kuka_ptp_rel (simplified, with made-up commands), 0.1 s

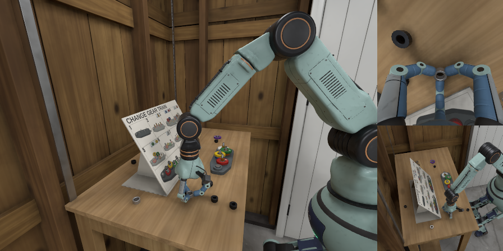R joints -17 24 103 -5 42 -1, 446 145 0, 0 0 -100, 93 36 0, 19, tips 0 -18 131, 16 9 131, -15 8 131. Torso joints 155. Base. Camera 274 620 404, 33 -90 -29, -94 -34 -2

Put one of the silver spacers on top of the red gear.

GRIP(4.7)
